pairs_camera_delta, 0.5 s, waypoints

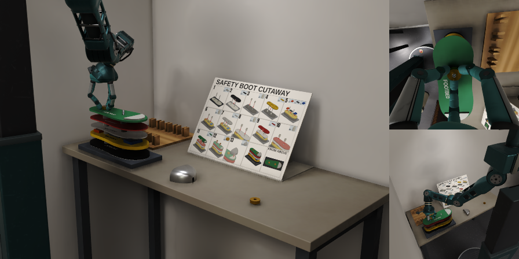R -327 -87 1897, -1 96 27, 98 -5 20, 21, tips 0 -18 151, 16 9 151, -18 10 151. Base. Camera 662, 0 -96 -27

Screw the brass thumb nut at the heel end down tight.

position x=+1 y=+0 z=+0 rotation rx=-0.3 ry=+43.6 rz=+12.1 grip=-15 thumb thumb_x=+0 thumb_y=+29 thumb_z=-18 index index_x=-34 index_y=-19 index_z=-27 middle middle_x=+35 middle_y=-20 middle_z=-27 | base forward=+0 left=+0 turn_left=+0.0
